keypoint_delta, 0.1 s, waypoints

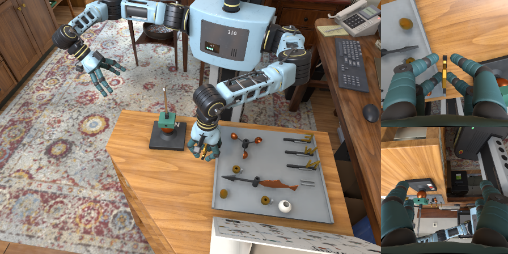R -294 665 820, 63 77 -13, 20 0 98, 112, tips 19 -66 131, 19 66 131, -19 66 131, -19 -66 131. L 50 685 496, -1 100 1, -93 -1 36, 18, tips 18 17 131, 19 -17 131, -19 -8 131, -19 9 131. Base. Camera 1584, 1 75 66, 100 -1 0

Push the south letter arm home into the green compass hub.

R499501500498500500500499500i500500500m500500500r500500500 L499500499497501503505501499t500500500i500500500m500513494r500486493 B527393573
